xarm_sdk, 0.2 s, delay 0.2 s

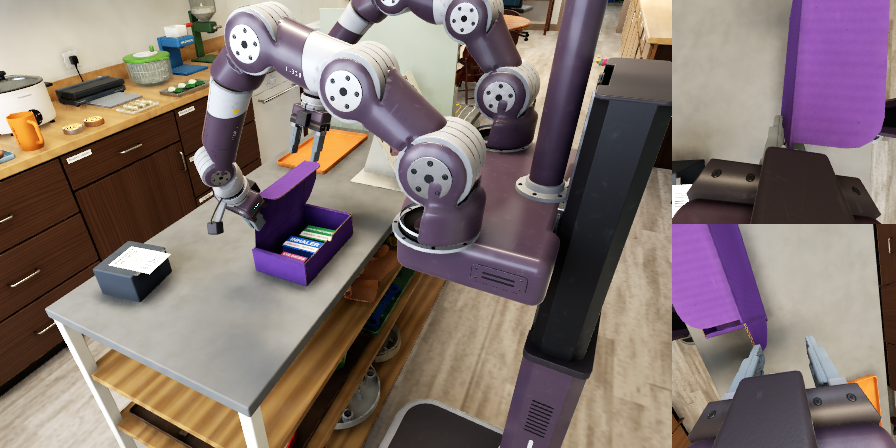R 549 -155 197, 16 24 -96, 99 -4 15, 60. L 510 106 134, 11 -49 -87, -99 3 -14, 7. Base. Camera -118 748 673, 46 -71 -53, -86 -51 -5
right.set_servo_cartesian([549.2, -154.6, 196.8, 171.0, -14.1, 89.7])
right.set_gripper_position(546)
left.set_servo_cartesian([510.0, 106.0, 134.0, -170.9, -28.6, -96.0])
left.set_gripper_position(61)
base.move(0.0, 0.0, 0.0)

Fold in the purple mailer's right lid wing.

right.set_servo_cartesian([550.2, -156.1, 154.2, 171.3, -15.9, 90.4])
left.set_servo_cartesian([511.8, 105.7, 132.6, -171.1, -28.4, -96.1])
left.set_gripper_position(0)
base.move(-0.3, 0.0, 0.0)
